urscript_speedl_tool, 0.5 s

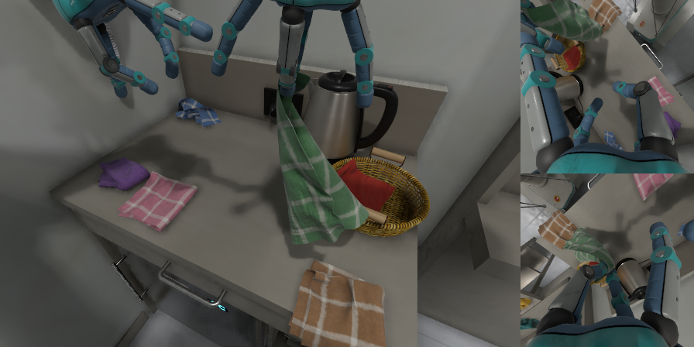R 29 96 249, -5 98 21, 28 -19 94, 0, tips 0 -4 124, 76 0 122, 0 4 127, -75 0 122. L -123 111 306, 49 87 -8, -39 14 -91, 24, tips 0 19 123, 96 0 109, 0 -19 123, -93 0 112. Base. Head 13 41. Camera 533, 0 66 75, 100 0 0

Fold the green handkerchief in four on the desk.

speedl(in_tool([0.001, 0.005, -0.010, 0.00, 0.00, -0.04]), a=5) # right
rq_move(255) # right
set_thumb([0.000, 0.000, 0.000]) # right
set_index([0.000, 0.000, 0.000]) # right
set_middle([0.000, 0.000, 0.000]) # right
set_ring([0.000, 0.000, 0.000]) # right
speedl(in_tool([0.004, -0.003, -0.007, 0.00, 0.00, 0.00]), a=5) # left
rq_move(206) # left
set_thumb([0.000, 0.000, 0.000]) # left
set_index([0.000, 0.000, 0.000]) # left
set_middle([0.000, 0.000, 0.000]) # left
set_ring([0.000, 0.000, 0.000]) # left
set_base([0.000, 0.000, 0.000])
set_head([0.00, 0.00])
